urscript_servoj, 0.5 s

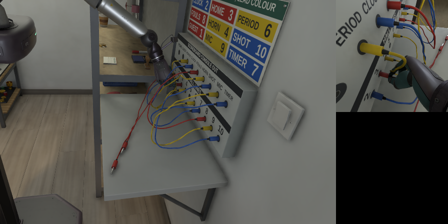R joints -51 88 -53 66 40 32 122, 697 178 148, 56 27 -78, -2 -94 -34, 0, tips 13 41 124, 16 55 126, 7 45 63, -10 43 56, -22 42 51. Torso joints 947. Base. Camera 350 -807 607, 28 81 -51, 96 -25 13
servoj([-0.8971, 1.5331, -0.9329, 1.1571, 0.6932, 0.5520, 2.1321])
rq_move(255)
set_thumb([0.013, 0.041, 0.124])
set_index([0.016, 0.055, 0.126])
set_middle([0.007, 0.045, 0.063])
set_ring([-0.010, 0.043, 0.056])
set_little([-0.022, 0.042, 0.051])
set_torso([0.947])
set_base([0.000, 0.000, 0.0000])

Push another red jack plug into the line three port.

servoj([-1.0089, 1.4603, -0.9400, 1.3492, 0.7738, 0.4905, 2.0184])
rq_move(213)
set_thumb([0.015, 0.026, 0.124])
set_index([0.014, 0.068, 0.125])
set_middle([0.006, 0.044, 0.074])
set_ring([-0.010, 0.040, 0.065])
set_little([-0.021, 0.039, 0.058])
set_torso([0.948])
set_base([0.001, 0.000, -0.0010])
